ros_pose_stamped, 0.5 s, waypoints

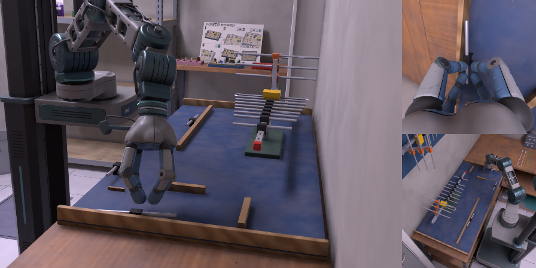R 438 -604 61, 7 -43 -90, 60 74 -31, 18, tips 0 -19 156, 18 0 156, 0 18 156, -18 0 156. Base. Camera 696 -1388 445, -18 94 -29, 98 20 3
pose: {position: {x: 0.4381, y: -0.6036, z: 0.0608}, orientation: {x: 0.302, y: 0.927, z: -0.200, w: 0.101}}
gripper: {position: 0.0181}
thumb: {thumb_x: 0.0000, thumb_y: -0.0191, thumb_z: 0.1563}
index: {index_x: 0.0185, index_y: 0.0000, index_z: 0.1559}
middle: {middle_x: 0.0000, middle_y: 0.0180, middle_z: 0.1560}
ring: {ring_x: -0.0180, ring_y: 0.0000, ring_z: 0.1559}
base: {forward: 0.0000, left: 0.0000, turn_left: 0.000}

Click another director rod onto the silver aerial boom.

pose: {position: {x: 0.4486, y: -0.6010, z: 0.0542}, orientation: {x: 0.291, y: 0.895, z: -0.301, w: 0.154}}
gripper: {position: 0.0190}
thumb: {thumb_x: 0.0000, thumb_y: -0.0199, thumb_z: 0.1567}
index: {index_x: 0.0194, index_y: 0.0000, index_z: 0.1566}
middle: {middle_x: 0.0000, middle_y: 0.0191, middle_z: 0.1567}
ring: {ring_x: -0.0190, ring_y: 0.0000, ring_z: 0.1566}
